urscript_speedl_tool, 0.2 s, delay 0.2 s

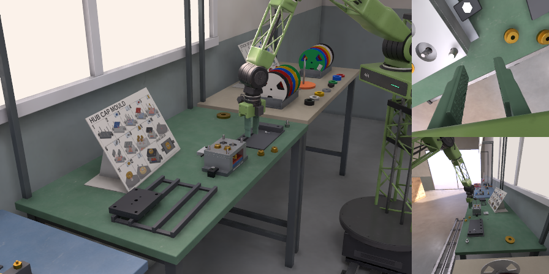R 171 679 1718, -1 100 -1, 70 1 72, 37. Base. Camera 788, -1 37 93, 100 2 0

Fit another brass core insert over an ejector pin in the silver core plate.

speedl(in_tool([-0.032, 0.220, 0.087, 0.00, 0.00, 0.00]), a=5)
rq_move(164)
set_base([0.000, 0.000, 0.00])
